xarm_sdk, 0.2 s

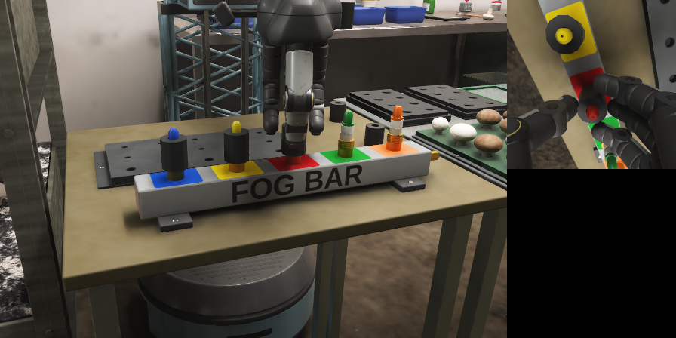R 822 -83 105, 0 0 -100, -96 29 0, 31, tips 0 -26 176, 30 10 174, 0 28 179, -30 12 174. Camera 1384 -298 293, -89 25 -39, 27 96 0
arm.set_servo_cartesian([822.5, -82.8, 105.4, 179.8, 0.0, -107.1])
arm.set_gripper_position(173)
arm.move_thumb(0.0, -26.3, 175.9)
arm.move_index(30.3, 10.5, 173.7)
arm.move_middle(0.0, 28.0, 178.9)
arm.move_ring(-30.3, 11.9, 174.1)

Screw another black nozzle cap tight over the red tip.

arm.set_servo_cartesian([821.2, -83.6, 104.3, 179.7, -0.1, -107.4])
arm.set_gripper_position(206)
arm.move_thumb(0.0, -30.2, 175.4)
arm.move_index(30.3, 18.4, 175.2)
arm.move_middle(0.0, 33.0, 178.9)
arm.move_ring(-30.3, 19.9, 175.1)
